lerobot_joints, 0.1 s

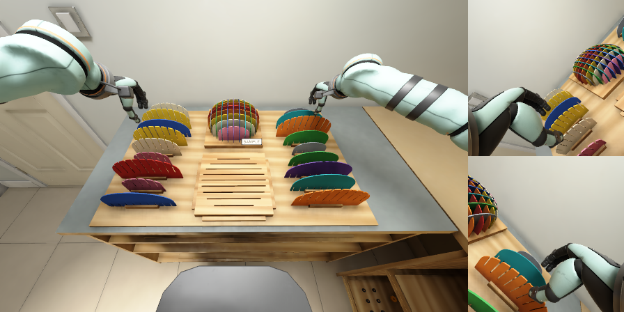R joints 75 66 -61 90 77 -69 66, 641 -279 1014, 12 0 -99, 99 0 12, 39, tips 13 13 105, 18 65 106, 4 65 105. L joints 88 84 -65 123 94 -85 90, 501 243 1097, 7 0 -100, -100 0 -7, 40, tips 13 -12 105, 18 -65 106, 4 -65 105. Torso joints 250. Base. Head 0 45. Camera 136 0 1370, 62 0 -78, 0 -100 0
{"right_j1.pos": 75.0, "right_j2.pos": 66.1, "right_j3.pos": -61.1, "right_j4.pos": 89.6, "right_j5.pos": 77.1, "right_j6.pos": -68.7, "right_j7.pos": 66.4, "right_grip.pos": 49, "right_thumb_x.pos": 12.8, "right_thumb_y.pos": 12.8, "right_thumb_z.pos": 104.7, "right_index_x.pos": 17.7, "right_index_y.pos": 65.0, "right_index_z.pos": 105.7, "right_middle_x.pos": 3.5, "right_middle_y.pos": 64.8, "right_middle_z.pos": 105.4, "left_j1.pos": 88.4, "left_j2.pos": 84.2, "left_j3.pos": -65.1, "left_j4.pos": 122.6, "left_j5.pos": 94.0, "left_j6.pos": -85.4, "left_j7.pos": 89.6, "left_grip.pos": 49, "left_thumb_x.pos": 12.8, "left_thumb_y.pos": -12.4, "left_thumb_z.pos": 104.7, "left_index_x.pos": 17.7, "left_index_y.pos": -65.0, "left_index_z.pos": 105.7, "left_middle_x.pos": 3.5, "left_middle_y.pos": -64.7, "left_middle_z.pos": 105.4, "t1.pos": 249.9, "forward.pos": 0.0, "left.pos": 0.0, "turn_left.pos": 0.0, "pan.pos": 0.0, "tilt.pos": 44.5}

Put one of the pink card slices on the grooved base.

{"right_j1.pos": 74.2, "right_j2.pos": 65.9, "right_j3.pos": -61.2, "right_j4.pos": 89.8, "right_j5.pos": 76.0, "right_j6.pos": -67.9, "right_j7.pos": 66.8, "right_grip.pos": 25, "right_thumb_x.pos": 12.8, "right_thumb_y.pos": 22.8, "right_thumb_z.pos": 104.7, "right_index_x.pos": 17.7, "right_index_y.pos": 54.0, "right_index_z.pos": 105.7, "right_middle_x.pos": 3.5, "right_middle_y.pos": 53.8, "right_middle_z.pos": 105.4, "left_j1.pos": 79.5, "left_j2.pos": 87.8, "left_j3.pos": -65.7, "left_j4.pos": 126.4, "left_j5.pos": 82.4, "left_j6.pos": -76.8, "left_j7.pos": 89.1, "left_grip.pos": 25, "left_thumb_x.pos": 12.8, "left_thumb_y.pos": -22.4, "left_thumb_z.pos": 104.7, "left_index_x.pos": 17.7, "left_index_y.pos": -54.0, "left_index_z.pos": 105.7, "left_middle_x.pos": 3.5, "left_middle_y.pos": -53.7, "left_middle_z.pos": 105.4, "t1.pos": 250.0, "forward.pos": 0.0, "left.pos": 0.0, "turn_left.pos": 0.0, "pan.pos": 0.0, "tilt.pos": 44.4}
